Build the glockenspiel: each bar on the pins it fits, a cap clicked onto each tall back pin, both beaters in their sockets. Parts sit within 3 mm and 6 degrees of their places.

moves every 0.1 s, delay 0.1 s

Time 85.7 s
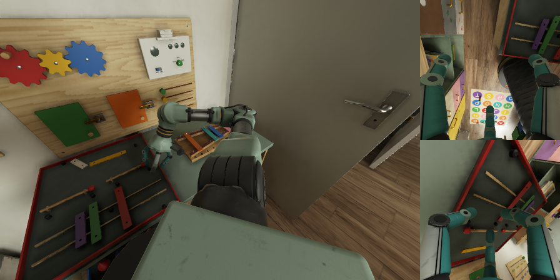C541 R437619342463586465434449445052t500463646i528516646m472516646e528575371 L356576238500600500526500597142t500582647i571459647m429459647e393522179 E425541

R488499483503500497500e477480509
R487498481503500497500
R485499478504500496500
R483499475504499496500
R480498474505499496500
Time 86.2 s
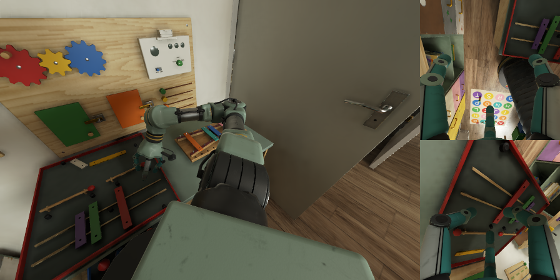C541 R431619334468589469431455442056t500464647i531518647m470518647e517576372 L356576238500600500526500597142t500582647i571459647m429459647e394522179 E425541

R475498468506499495500
R468497458507499493500
R460497449508498491500
R456496444510498491500
R454496443511498491500e399503468
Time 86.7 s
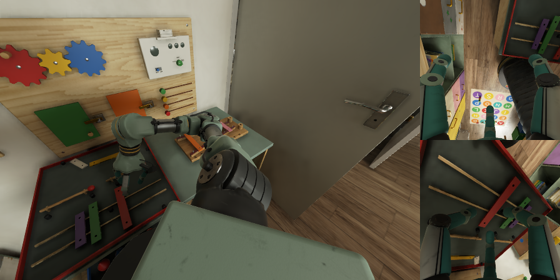C541 R418619318478595477429468437056t500464647i531518647m470518647e487586367 L356576238500600500526500597142t500582647i571459647m429459647e394522179 E425541

R455497443511499491500e404496462
R455497443510499491500e409489456
R456498442510499490500e415484451
R456498443510498490500e420480444
R457499444511498490500e427478439
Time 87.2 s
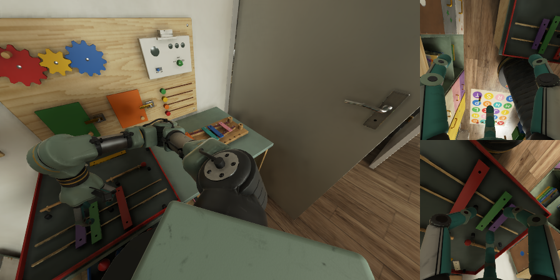C541 R400619295492599491427488432056t500464647i531518647m470518647e450582350 L356576239500600500526500597142t500582647i571459647m429459647e394522179 E425541

R463505452509499491500e443487443
R472515462
R483521476503500498500
R492520488
R498513496
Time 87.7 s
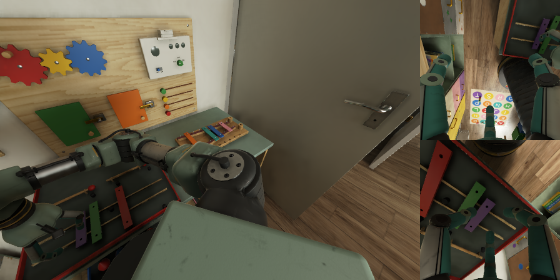C541 R389625281500600500428500431056t500464647i531518647m469518647e435580332 L356576239500600500526500597142t500582647i571459647m429459647e394522179 E425541

hold
R501502500
hold
hold
hold
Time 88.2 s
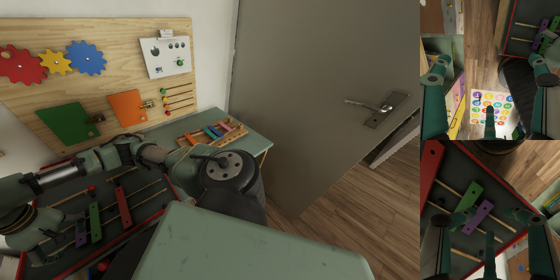C541 R389627281500600500428500431056t500464647i531518647m469518647e435582332 L356576239500600500526500597142t500582647i571459647m429459647e394522179 E425541

hold
hold
hold
R501499500
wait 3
R501505499500496500500
R501512498500492500500
R501517498500490500500
R501518498500490500500
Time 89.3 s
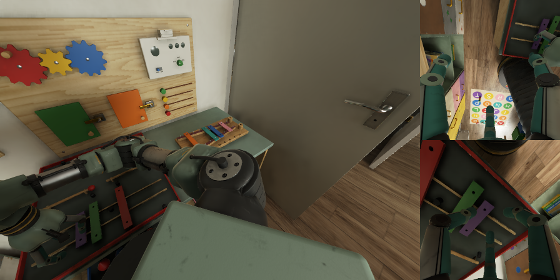C541 R389630281500600500432500426056t500464647i531518647m469518647e436585331 L356576239500600500526500597142t500582647i571459647m429459647e394522179 E425541

R501517498500493500500
R501515498e504518492
R501512499e504516493
R501509500
R502505501
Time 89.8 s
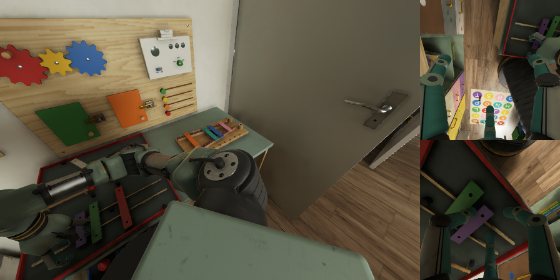C541 R389637280500600500437500422056t500464647i531518647m469518647e437592329 L356576239500600500526500597142t500582647i571459647m429459647e394522179 E425541

R503502501
R505500502
R506499504
R508499505
R509498506
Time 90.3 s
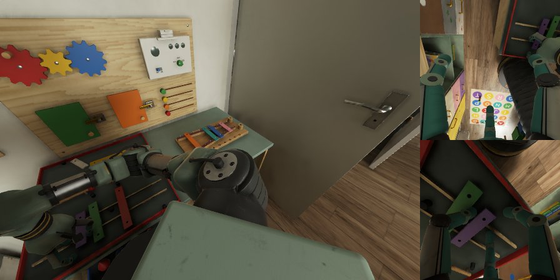C541 R390638281500600500437500422056t500464647i531518647m469518647e439593330 L356577239500600500526500597142t500582647i571459647m429459647e394522179 E425541

R509498505
R507498504
hold
hold
hold
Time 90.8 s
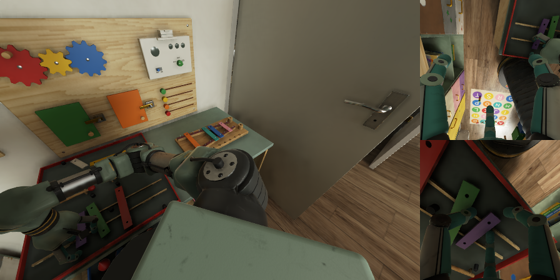C541 R392638283500600500437500422056t500464647i531518647m469518647e440593333 L356576239500600500526500597142t500582647i571459647m429459647e394522179 E425541

hold
R500489499
R501480501
R505472512500503500500
R511473525500507500500
R513478532500509500500e514484527
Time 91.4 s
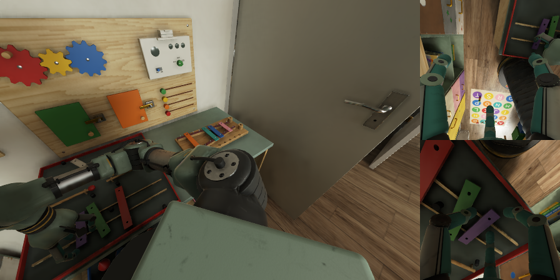C541 R393632285500600500436500423056t500464647i531518647m469518647e440586337 L356577239500600500526500597142t500582647i571459647m429459647e394522179 E425541

R513486530500508500500
R510492522500506500500
R507496513
R504497507
hold
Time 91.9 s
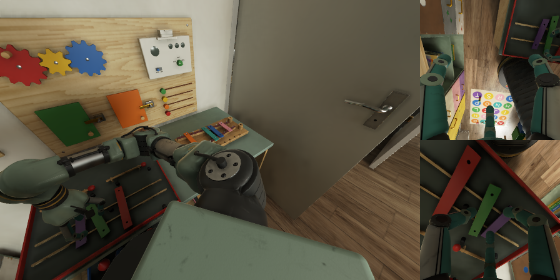C541 R397628295500600500429500430056t500464647i531518647m469518647e445583344 L356576239500600500526500597142t500582647i571459647m429459647e394522179 E425541

hold
hold
hold
R501506500500496500500t500505500i496497500m504497500
R501515499500492500500
R502526499500491500500t500502500i499499500m501499500
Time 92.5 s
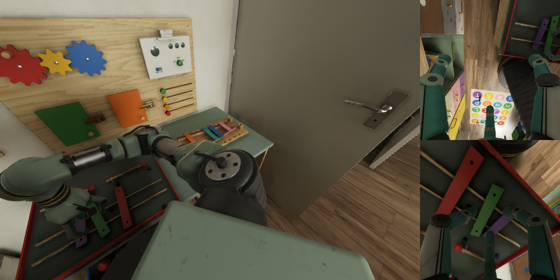C541 R397629295500600500431500427050t500468647i529516647m472516647e446585344 L356576239500600500526500597142t500582647i571459647m429459647e394522179 E425541

R502531499500493500500t500504499i495497499m505497499e508531490
R502526499500496500500t500501500i499500500m501500500e507527491
R501518499t500505499i495497499m506497499
Rt500500501i500500501m499500500
Rt500499500m499500500
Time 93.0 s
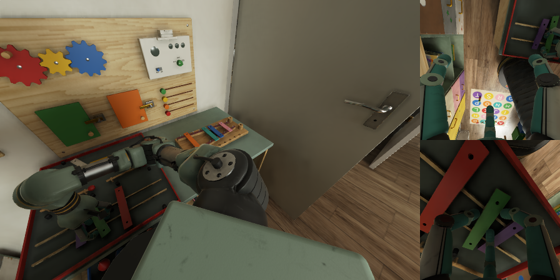C541 R397639295500600500436500423041t500471646i525514646m476514646e448594341 L356576239500600500526500597142t500582647i571459647m429459647e394522179 E425541

R501500500i501501500
Rt500499500
hold
hold
Rt500505500i496498500m504498500
hold
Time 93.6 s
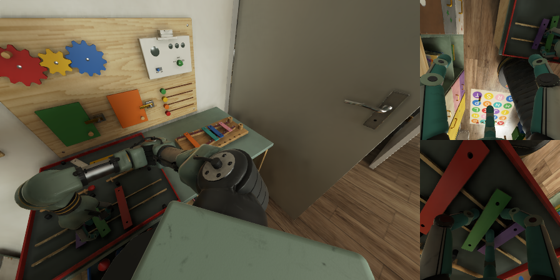C541 R397640295500600500436500423044t500470647i526515646m474515646e448594342 L356576239500600500526500597142t500582647i571459647m429459647e394522179 E425541

Rt500505500m504498500
Rt500499500i501500500m504497500
Rt500503499i498498499m503498499
Rt500507497i493495497m507495497
Rt500512496i488492495m510493495
hold
Rt500512496i493493497
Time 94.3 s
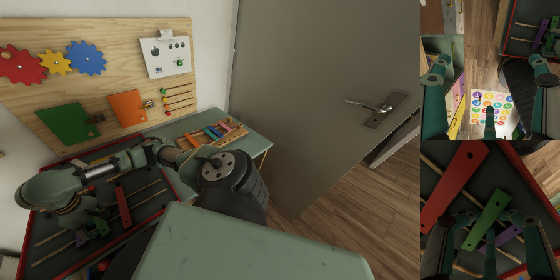C541 R397640295500600500436500423032t500473646i518513645m482513645e449594342 L356576239500600500526500597142t500582647i571459647m429459647e394522179 E425541

Rt500511496i494494497m506493497
hold
Ri495493497
hold
hold
R501484500
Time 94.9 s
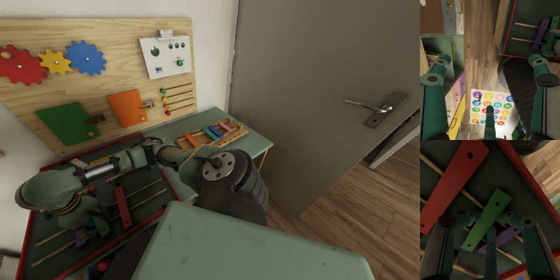C541 R397640295500600500436500423029t500473646i516513644m484512644e448594342 L356576239500600500526500597142t500582647i571459647m429459647e394522179 E425541

R503468502
R509450509
R517443518e504457525
R528449532500502500500
R537462543500503500500
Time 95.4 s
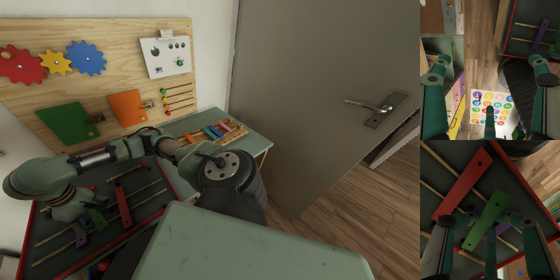C541 R400625299500600500436500423029t500473646i515513644m484512644e449580349 L356576239500600500526500597142t500582647i571459647m429459647e394522179 E425541

R544478551500504499500
R548489554500504499500
R549495555500504499500e563497536
R549498555500504500500
R548498555500504500500
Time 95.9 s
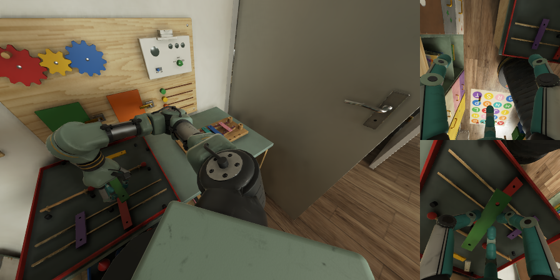C541 R418618320500600499432499427029t500473646i515513644m484512644e473575366 L356576239500600500526500597142t500582647i571459647m429459647e394522179 E425541

R549499556501503500500
R549499556501503499500
R549499556501503499500
R548498555500504499500
R548498555500504500500
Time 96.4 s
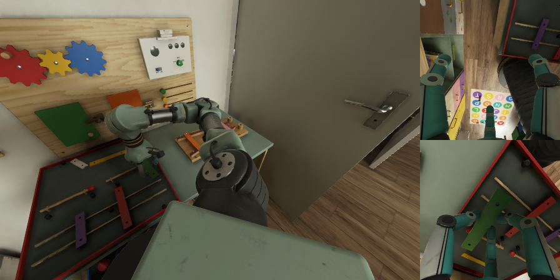C541 R437618343500600500429500430029t500473646i515513644m484512644e503569374 L356576238500600500526500597142t500582647i571459647m429459647e394522179 E425541

R548498555501504500500
R549498556501504500500
R549498556501503500500
R548497556501503500500
R548497556501503500500i497492498m504493497
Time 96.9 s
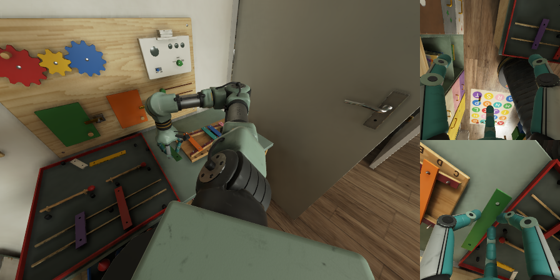C541 R457618366500600500425500434029t500473646i515513644m484512644e529551373 L356576238500600500526500597142t500582647i571459647m429459647e394522178 E425541

R548498555501504500500
R549498556500504500500
R549498555500504500500i495494497m505494497
R549499556500504500500
R547502553501504500500
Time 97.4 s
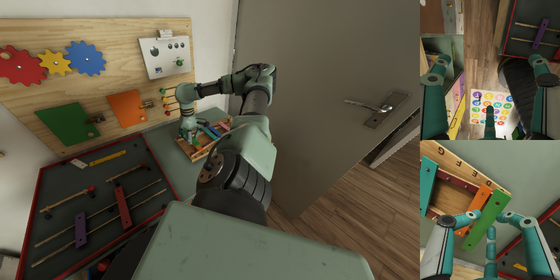C541 R476618390500600499421500439028t500473646i515512644m485512644e541538367 L356576238500600500526500597142t500582647i571459647m429459647e393523179 E425541

R540513545
R530524533
R518527519
R508521509
R503511502
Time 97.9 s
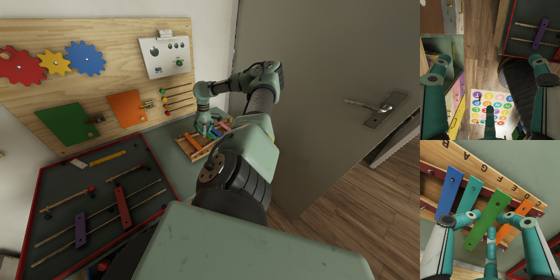C541 R490625405500600500419500441028t500473646i515513644m485512644e542539367 L356576238500600500526500597142t500582647i571459647m429459647e393523178 E425541

R501504499
R501501498
hold
hold
hold
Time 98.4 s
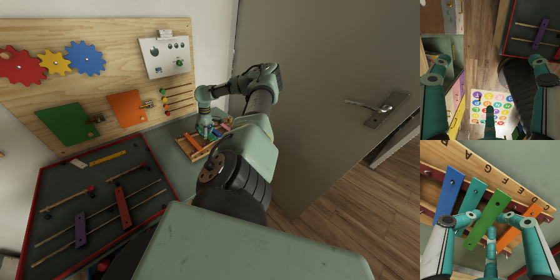C541 R490628406501600500419501441028t500473646i515513644m485513644e542540367 L356576238500600500526500597142t500582647i571459647m429459647e393523178 E425541

hold
hold
Ri497493498
R500498498
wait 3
R500498499500500501500
R501500499501500502500
R501502499502500502500
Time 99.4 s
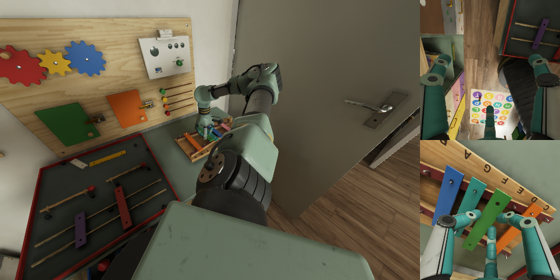C541 R490628406500600500419500441028t500473646i515512644m485513644e542540367 L356576238500600500526500597142t500582647i571459647m429459647e393523178 E425541

R502504499
R501505499
R501505499
R501506499
hold
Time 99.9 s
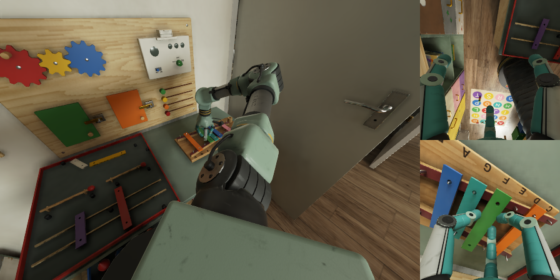C541 R490630406499600502419500441028t500473646i515513644m485512644e542540367 L356576238500600500526500597142t500582647i571459647m429459647e393523178 E425541

hold
hold
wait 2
R501499499499500500500
R501500499499500499500
R501501500
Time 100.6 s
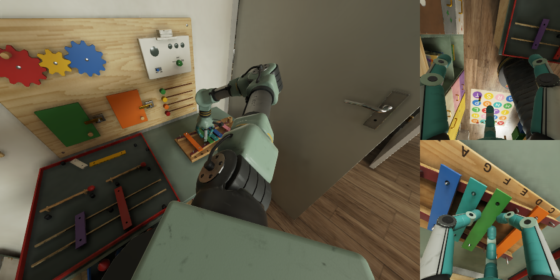C541 R490632406499600501419500441028t500473646i515512644m485513644e542541367 L356576238500600500526500597142t500582647i571459647m429459647e393523178 E425541

hold
hold
R501499499
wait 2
Rt500510497i496494498m503494498
R501498499t500505498i501497500m499497500
Rt500499500i508501502m492501502
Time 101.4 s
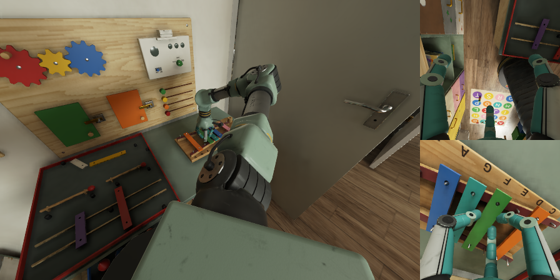C541 R490632406500600501419500441028t500474646i515513644m485513644e541541368 L356576238500600500526500597142t500582647i571459647m429459647e393523179 E425541

Rt500497500i511502502m489502502
Rt500496500i511502502m489502502
Ri509501502m491501502
Rt500495501i504501501m496501501
Ri501500500m499500500
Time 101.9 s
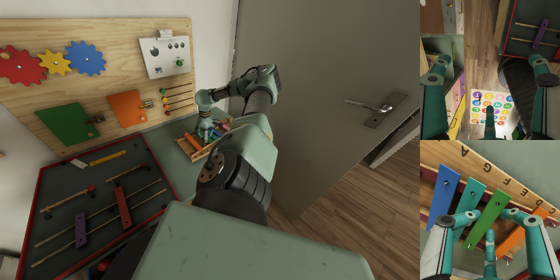C541 R490632406500600501419500441043t500473646i526515647m473515647e541541368 L356576238500600500526500597142t500582647i571459647m429459647e393523179 E425541

Ri499500500m502500500
R501490499e501502500
R500476498t500495502e506498497
R493463490t500495502
R482456478t500499500
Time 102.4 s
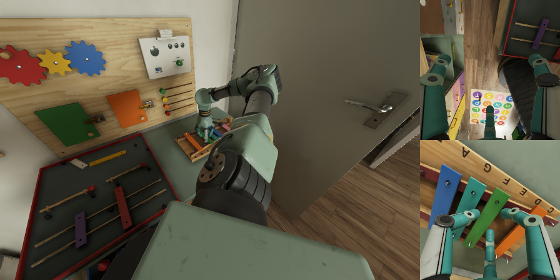C541 R490628406500600501419500441045t500468647i526515647m474515647e543540366 L356576238500600500526500597142t500582647i571459647m429459647e393522178 E425541

R470462464t500502499
R461475454t500503499
R455488448499499500500
R453496446
R452498445
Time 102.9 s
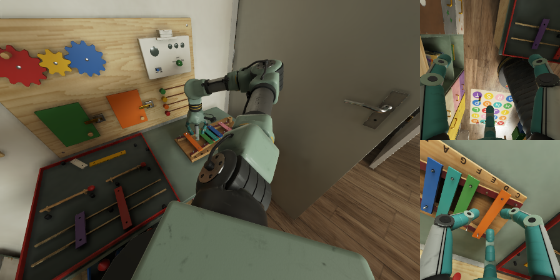C541 R476617390500600501420500440044t500470647i526515647m474515647e540539368 L356576238500600500526500597142t500582647i571459647m429459647e393522179 E425541

R452499444
R453499444
R453499445
R453499445
R452498445e440559508
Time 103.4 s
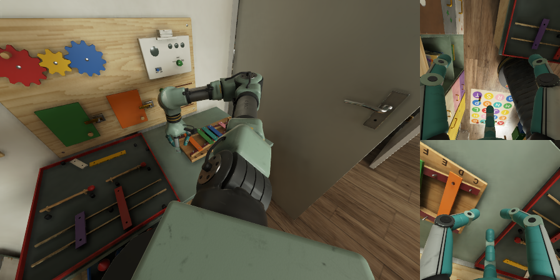C541 R457617368500600500420500440043t500470647i526515647m475515647e525555374 L356576238500600500526500597142t500582647i571459647m429459647e393522179 E425541

R452498445e433553503
R452498445
R452498445
R452498445
R452498445
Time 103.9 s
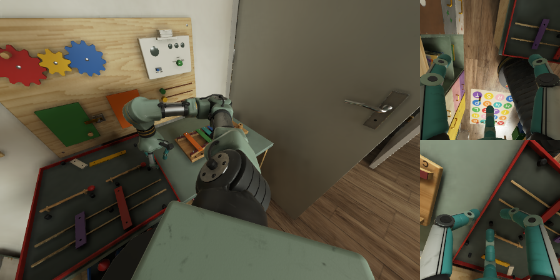C541 R437617346500600500420500440043t500470647i526515647m475515647e497572373 L356576238500600500526500597142t500582647i571459647m429459647e394522179 E425541

R452498445
R453498445
R453498445e430508472
R453498445e431506467
R453499444e434506463
